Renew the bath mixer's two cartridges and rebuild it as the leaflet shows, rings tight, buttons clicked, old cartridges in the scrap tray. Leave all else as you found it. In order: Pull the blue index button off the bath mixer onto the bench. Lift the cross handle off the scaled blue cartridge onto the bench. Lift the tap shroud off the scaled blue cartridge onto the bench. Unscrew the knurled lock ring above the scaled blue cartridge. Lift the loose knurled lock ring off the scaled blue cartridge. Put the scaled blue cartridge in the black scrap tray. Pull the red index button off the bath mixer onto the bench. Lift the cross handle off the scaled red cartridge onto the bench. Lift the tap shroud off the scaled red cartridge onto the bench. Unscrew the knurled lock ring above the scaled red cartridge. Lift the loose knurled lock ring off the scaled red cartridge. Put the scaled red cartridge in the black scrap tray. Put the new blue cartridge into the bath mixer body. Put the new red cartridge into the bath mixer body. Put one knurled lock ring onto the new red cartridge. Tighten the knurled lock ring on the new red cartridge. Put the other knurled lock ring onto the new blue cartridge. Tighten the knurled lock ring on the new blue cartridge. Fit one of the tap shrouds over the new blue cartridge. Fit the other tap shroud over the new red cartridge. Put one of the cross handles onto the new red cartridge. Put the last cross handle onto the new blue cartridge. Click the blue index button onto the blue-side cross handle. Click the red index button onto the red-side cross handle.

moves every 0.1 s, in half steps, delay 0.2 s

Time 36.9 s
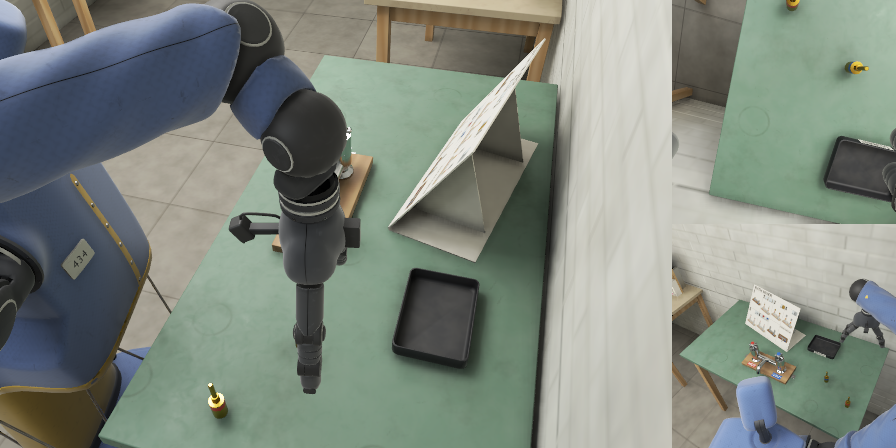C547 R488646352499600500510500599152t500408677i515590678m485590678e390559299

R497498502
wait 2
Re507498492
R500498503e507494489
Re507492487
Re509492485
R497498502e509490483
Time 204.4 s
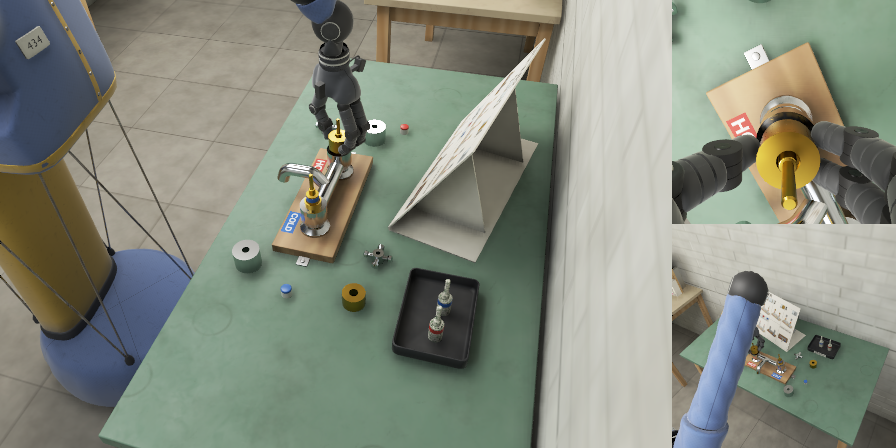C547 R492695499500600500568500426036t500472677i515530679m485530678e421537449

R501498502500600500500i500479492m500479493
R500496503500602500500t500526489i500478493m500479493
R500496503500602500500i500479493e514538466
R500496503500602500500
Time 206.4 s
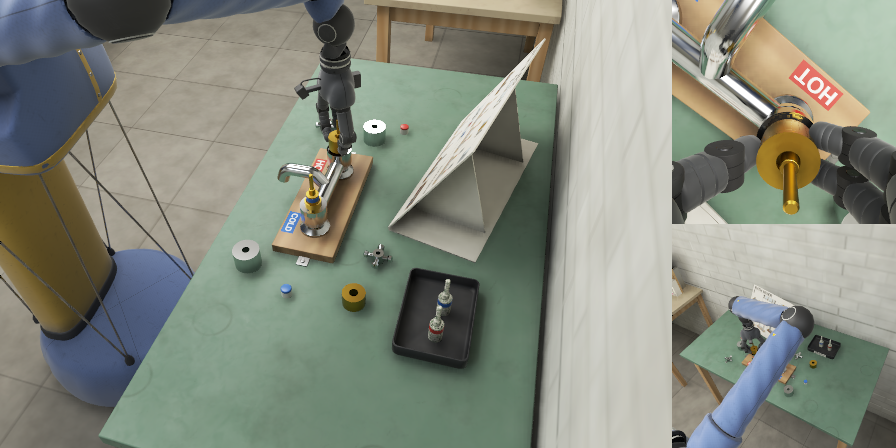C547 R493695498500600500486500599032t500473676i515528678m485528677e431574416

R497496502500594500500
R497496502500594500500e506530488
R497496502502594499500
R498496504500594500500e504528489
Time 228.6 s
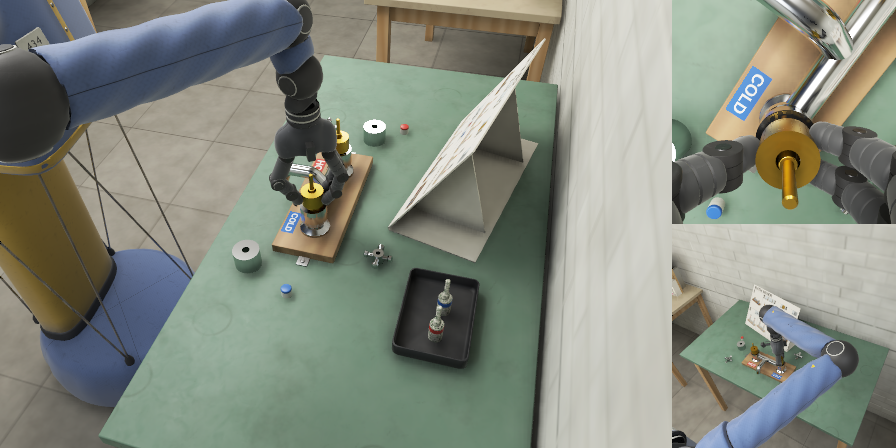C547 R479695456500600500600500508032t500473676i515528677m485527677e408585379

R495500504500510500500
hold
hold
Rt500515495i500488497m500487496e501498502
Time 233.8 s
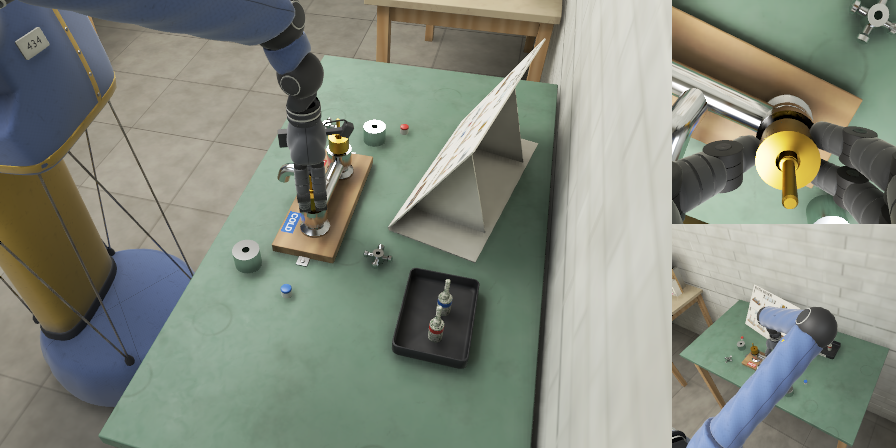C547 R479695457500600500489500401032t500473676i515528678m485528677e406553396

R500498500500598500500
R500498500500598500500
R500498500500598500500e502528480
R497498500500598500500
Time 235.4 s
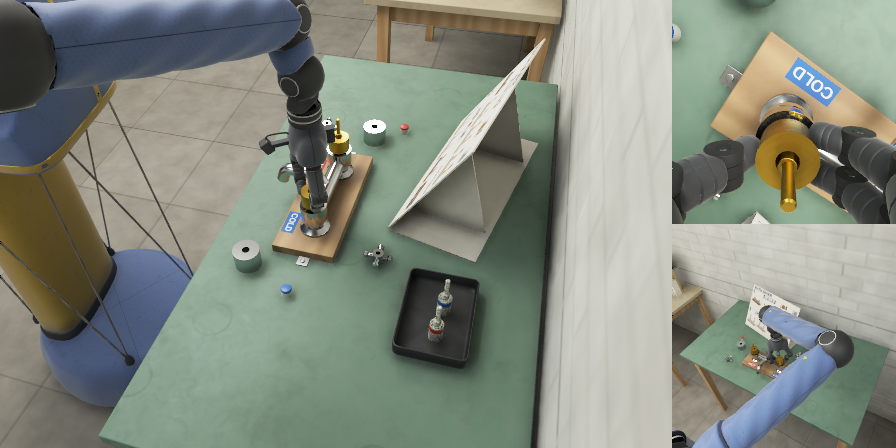C547 R480695455500600500492500600032t500473676i515527678m485527677e407575382

R494498502500592500500
R495498504501592502500e503522490
R494498505501594502500
R494498505500594500500e502520493
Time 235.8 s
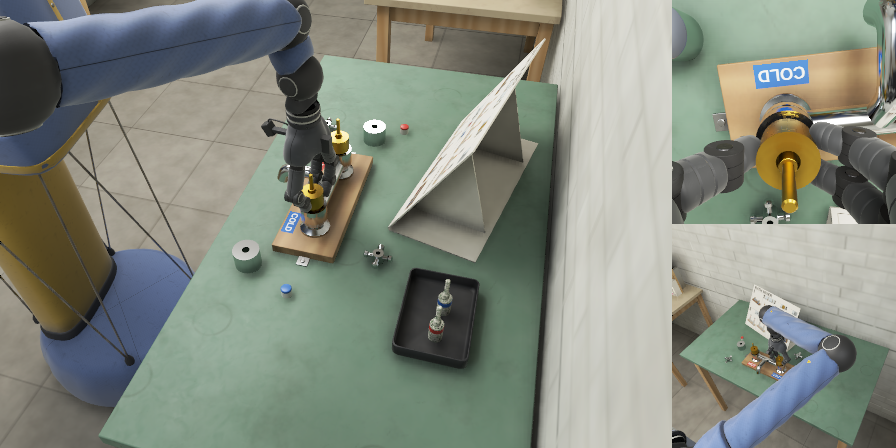C547 R479695456500600500560500580032t500473676i515528678m485527678e408579381

R495498504500592500500e501518494
R497498505500592500500
R497498505500592500500
R497498505500566500500e502512496
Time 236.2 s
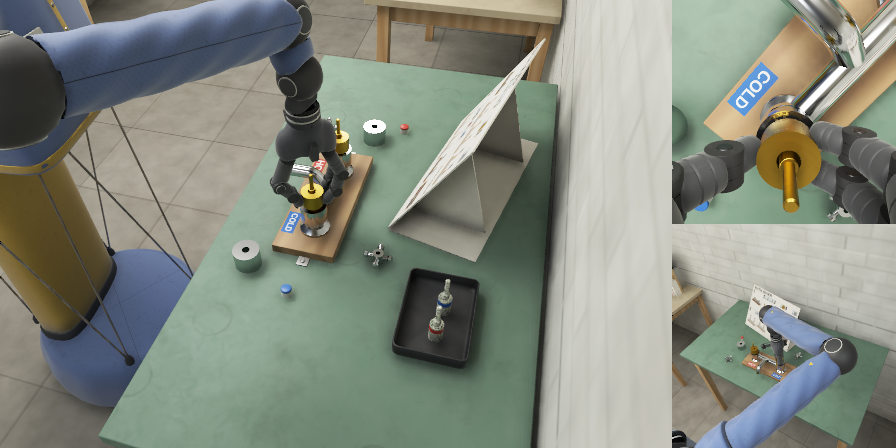C547 R479695456500600500598500520032t500473676i515528678m485527678e408583379

R497498502500526500500
hold
hold
Rt500517494i500485496m500488497
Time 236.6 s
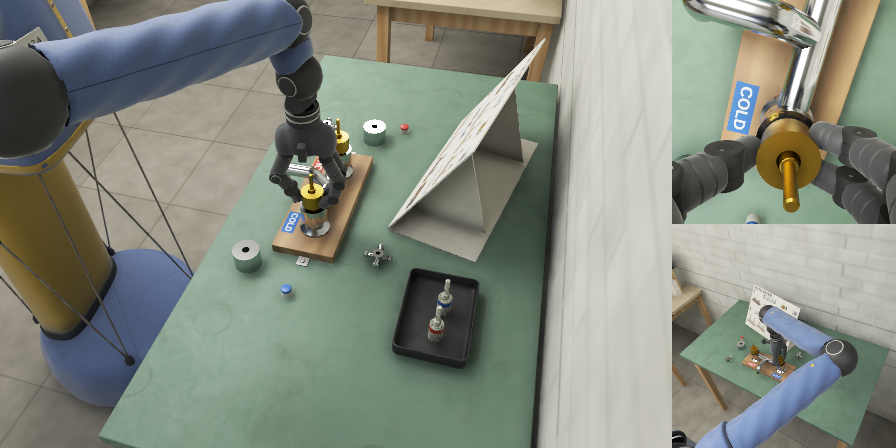C547 R479695456500600500600500491032t500473676i515528678m485527678e408584379

Rt500504499i500496499m500497499e499486506
R497498502500496500500t500499500i500501500m500501500e499478508
R498498504500490500500t500498500i500502500m500502500e499478508
R497498502500458500500t500497500i500503500m500503500e501486507
R498498501499424498500t500495500i500504500m500504500
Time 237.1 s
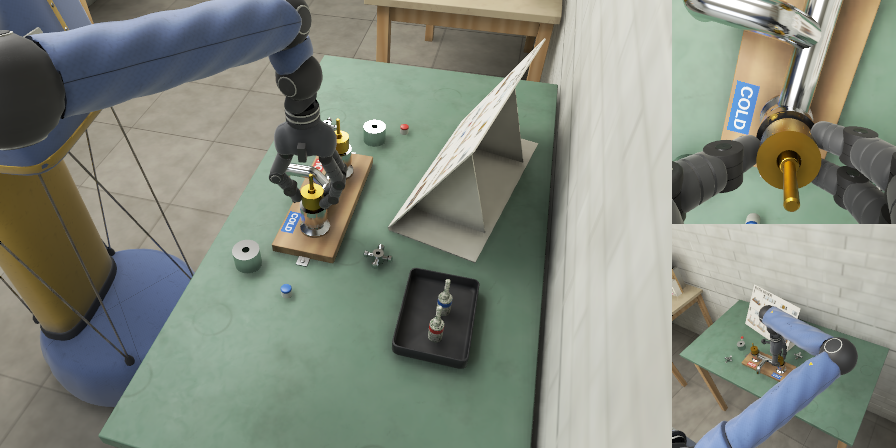C547 R479695456500600500600500493036t500472676i515530678m485529678e408580380

R500496500499408498500t500495500m500504500e499486506
R498496501498406501500t500496500m500503500
R500496503500406500500m500501500e499482508
R500498500499406498500
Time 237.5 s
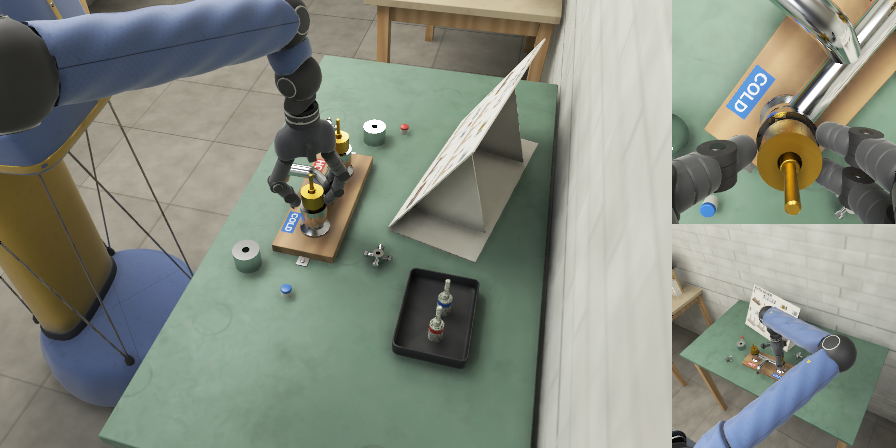C547 R479695456500600500588500548045t500466676i515534678m485534678e408576382

R500496500499408498500
R501496502500412500500
R501496502498414501500
R500496503497412500500
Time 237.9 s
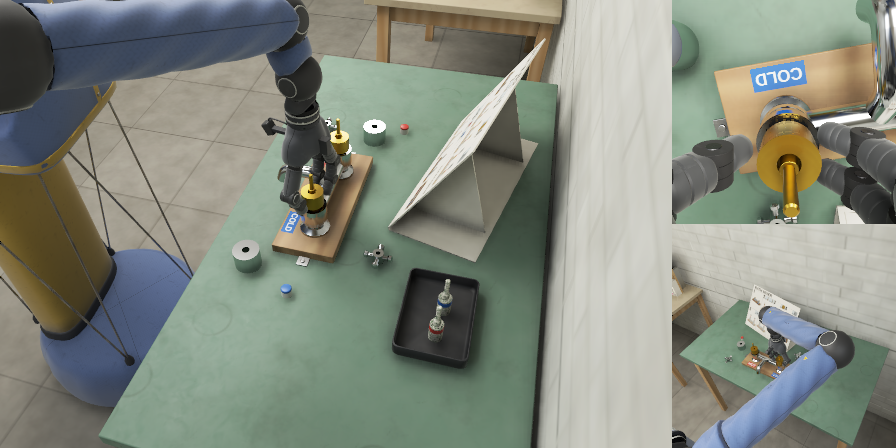C547 R479695455500600500535500594047t500465676i515534678m485535678e407572383

R501496504499408498500
R500496503500408500500e499486508
R500496503500408500500
R501496504500408500500e502482512
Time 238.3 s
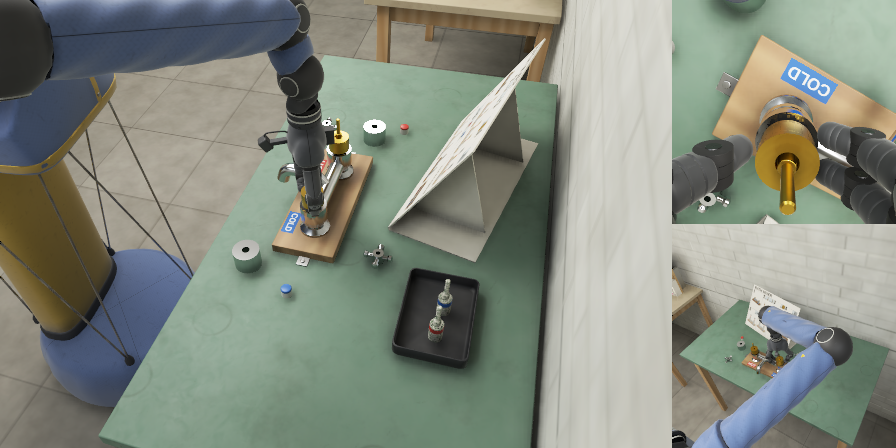C547 R480695456500600500467500594047t500465676i515534678m485535678e407569385

R501498504499406498500
R500498503499406498500e501480514
R498496504500406500500
R498496504500404500500
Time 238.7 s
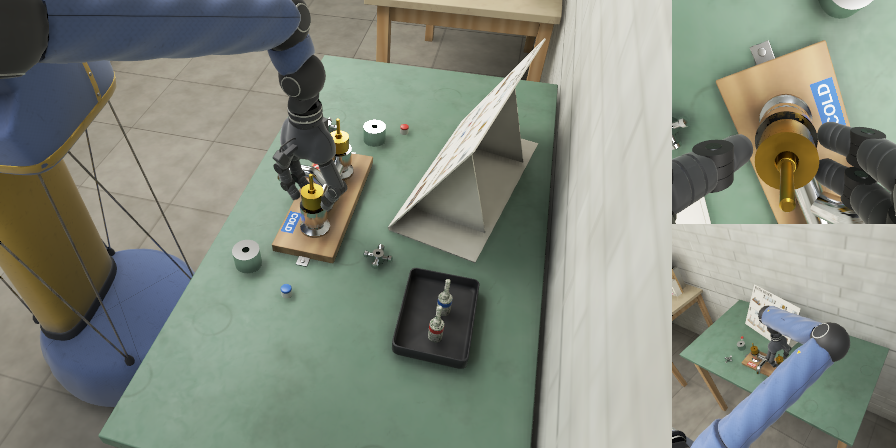C547 R480695456500600500413500549047t500465676i515534678m485535678e407564389

R498496504499404498500e502478519
R498496504499404498500
R499496506499402498500e501476520
R498498504500402500500
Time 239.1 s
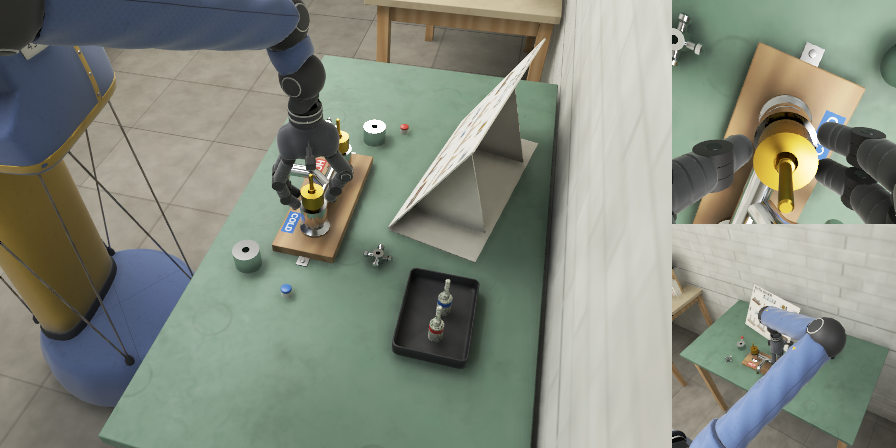C547 R480695456500600500402500478047t500465676i515534678m485535678e407558392

R495496504498402501500
R495496504499402498500e499478518
R498496504500404500500
R497496502500404500500e500476523
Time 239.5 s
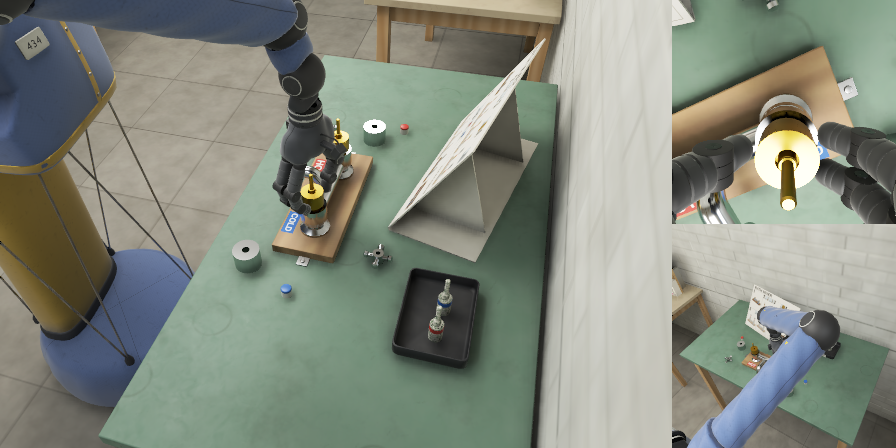C547 R480695457500600500445500417047t500465676i515534678m485535678e406552397

R497496502500402500500
R494496502499402498500
R494498502499404498500e500478523
R498496501500426500500
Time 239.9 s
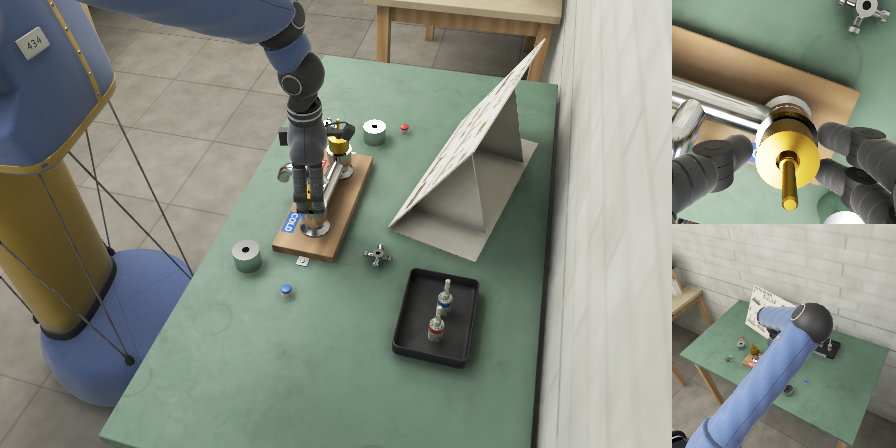C547 R479695457500600500516500401047t500465676i515534678m485535678e406546402

R498496501500464500500
R498498501
hold
hold
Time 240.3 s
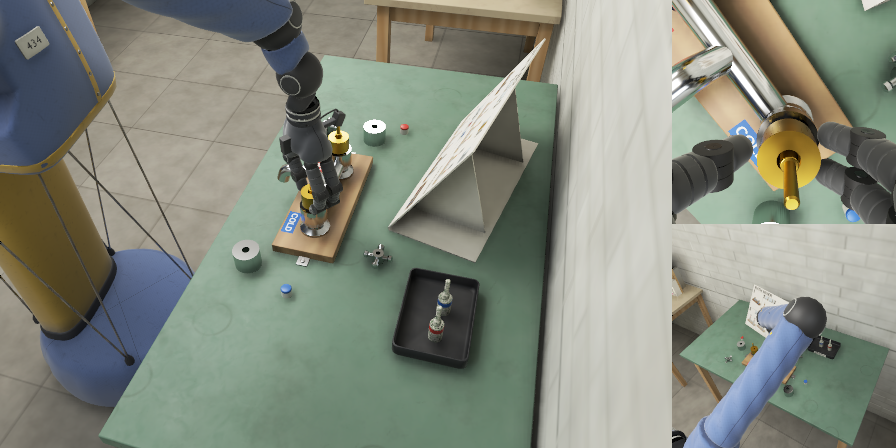C547 R479695457500600500557500418047t500465676i515534678m485535678e406543405

R498496504500502500500t500508500i500495500m500492500e505512493
Rt500510500m500489500e504520486
R498498501500502500500t500504500i500495500m500495500e504526479
R498498501500510500500i500495500m500501500e506532475
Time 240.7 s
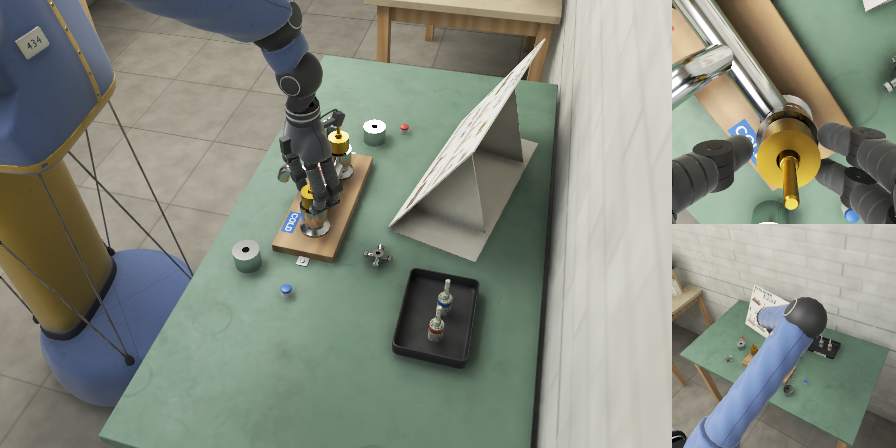C547 R479695457500600500556500417040t500469676i515532678m485531678e406545403

R500500503500544500500t500505499i500496499m500495499e507542467
R501498504500580500500t500516495i500490497m500487496
R500498503500594500500t500522492i500485495m500482494
R500498503500596500500t500525490i500483494m500481493
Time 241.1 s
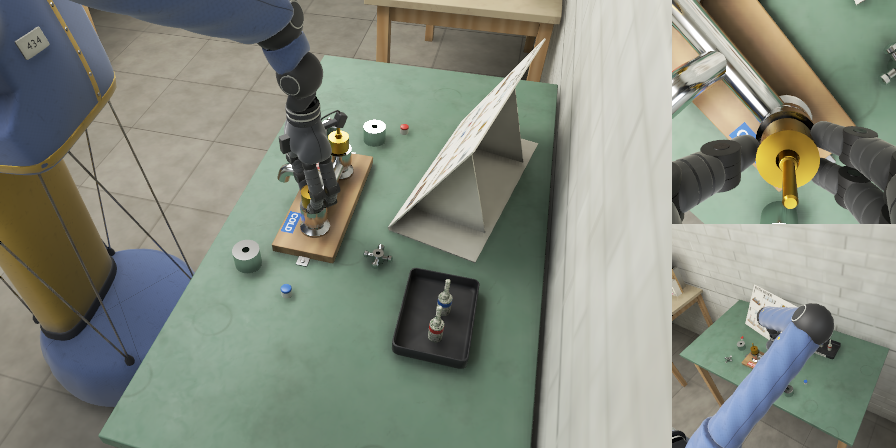C547 R479695457500600500535500406035t500472676i515529678m485529678e406552397

R498498501500598500500t500526489i500481494m500479493e505530481
R498496501500598500500
R498496501500598500500i500482494
R498496501500598500500e503530482
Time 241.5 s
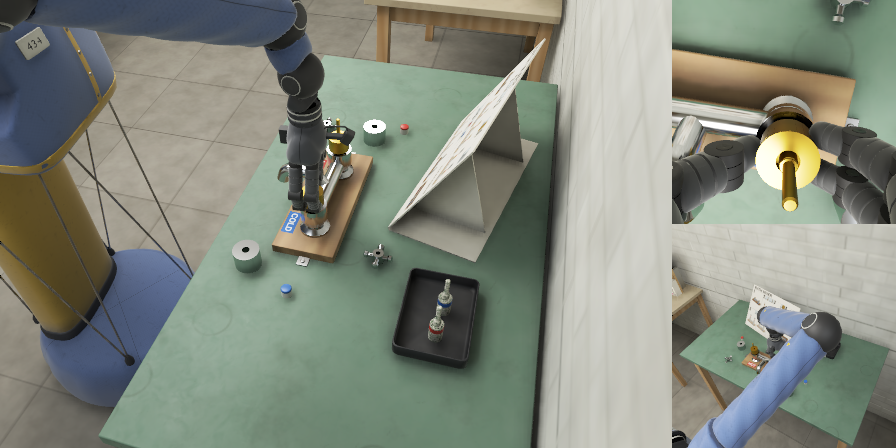C547 R480695457500600500462500408032t500473676i515527677m485528678e407558393

R498496501500598500500
R498496501500598500500e505528483
R497496500500596500500
R497496500500594500500e502526483
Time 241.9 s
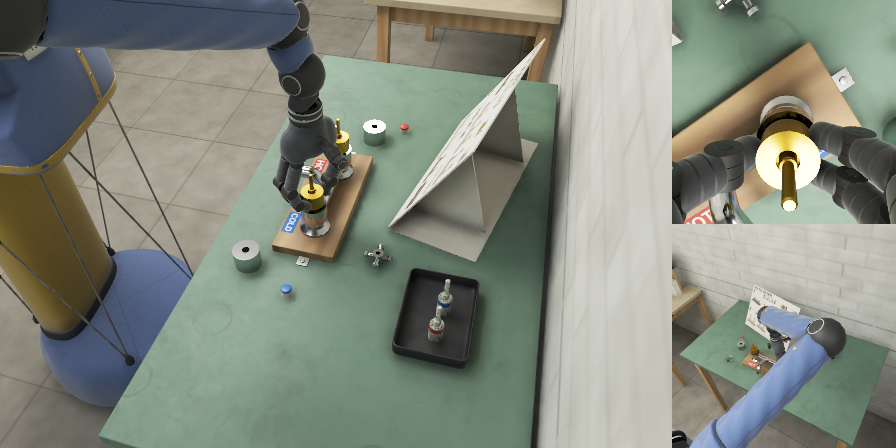C547 R480695456500600500409500459032t500473676i515527677m485527678e407564389

R496496501502594499500
R496496501502594499500e500528484
R496496501501594502500
R496496501501594502500e503522490
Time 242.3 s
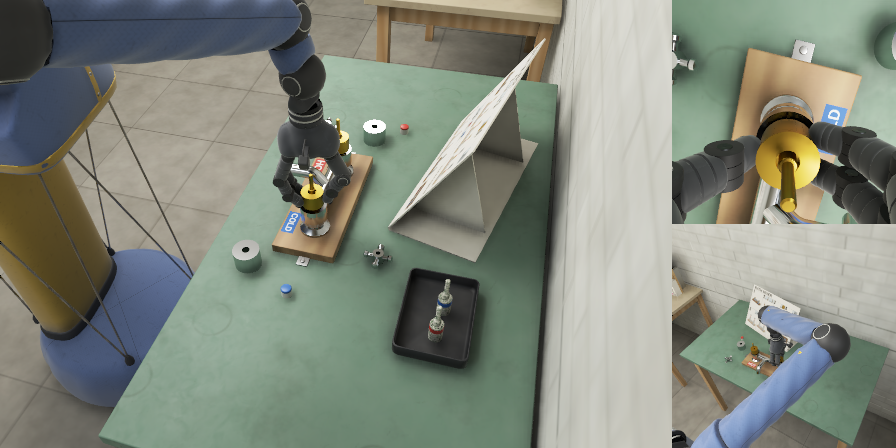C547 R480695456501600500405501530032t500473676i515527677m485527678e407569385

R496496501500592500500
R494496502500592500500
R494496502500594500500e501524489
R494496502500594500500
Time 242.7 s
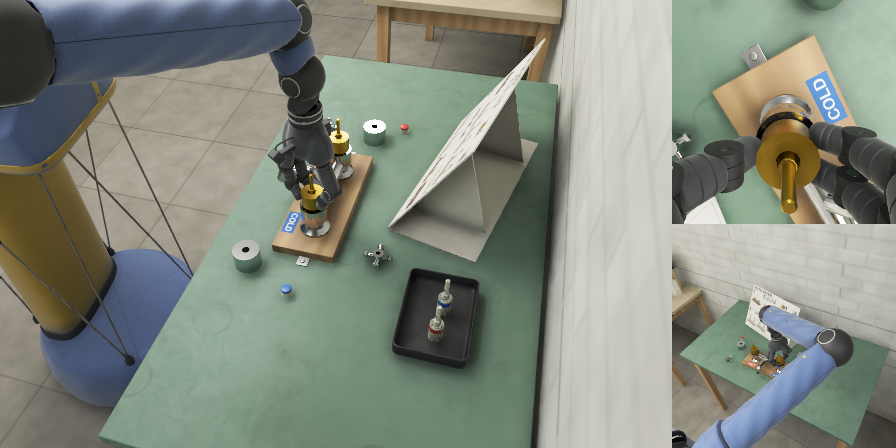C547 R480695456500600500448500586032t500473676i515527677m485528678e407574383

R495496504500592500500e501520492
R495496504500592500500
R495496504500594500500
R495496504501594502500e503524490
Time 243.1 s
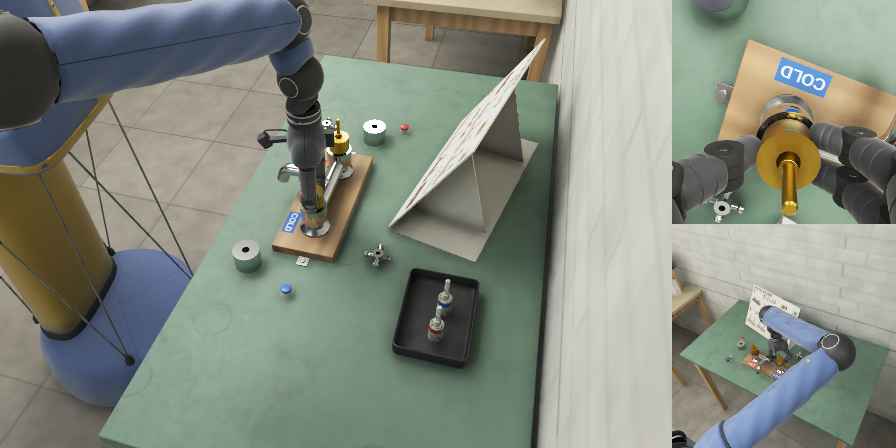C547 R479695455500600500518500598032t500473676i515527677m485528678e408578381

R495496504501592502500
R495496504500592500500e502520493
R497496505500594500500
R497496505500594500500e502516496
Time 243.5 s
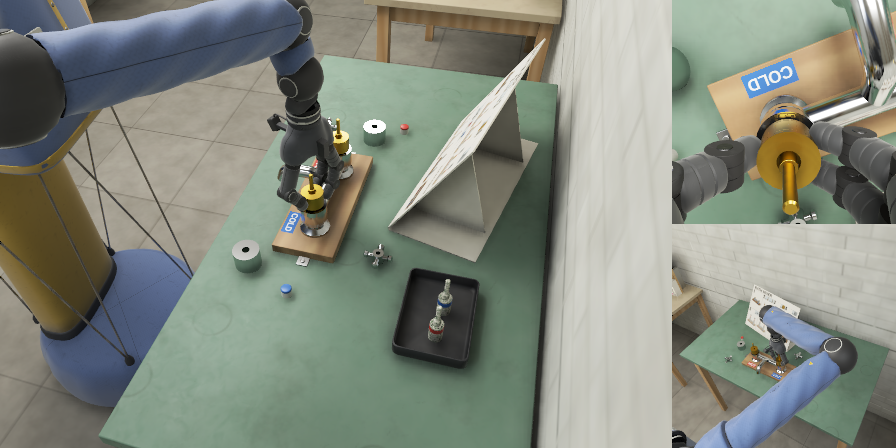C547 R479696456500600500578500562032t500473676i515528677m485528678e408583379

R498496504500592500500
R498496504500568500500
R497496502500530500500
hold
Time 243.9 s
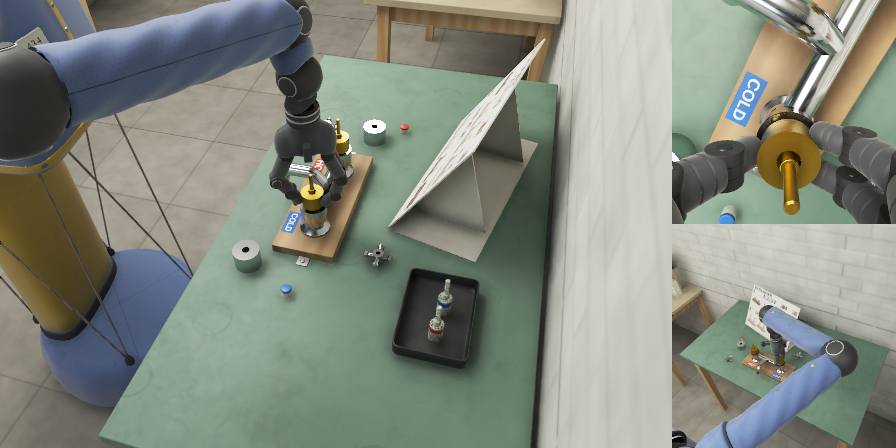C547 R479696456500600500600500498032t500473676i515528677m485528678e408586379

Rt500523491i500484495m500481494
Rt500524490i500483494m500480493
Rt500512496i500491498m500490497e500492503
Rt500499500i500499500m500500501e498484504
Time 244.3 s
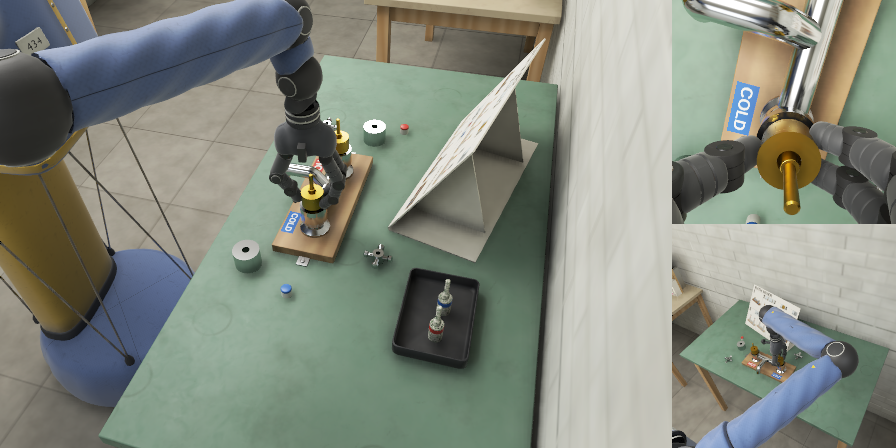C547 R479696456500600500600500491032t500473676i515528677m485528678e408586378

R497496502500498500500t500498500i500501500m500501500e499484506
R498496501500496500500t500497500i500502500m500502500e499484506
R498498501500472500500t500497500i500503500m500503500e498480507
R498498501500436500500t500495500i500504499m500504499
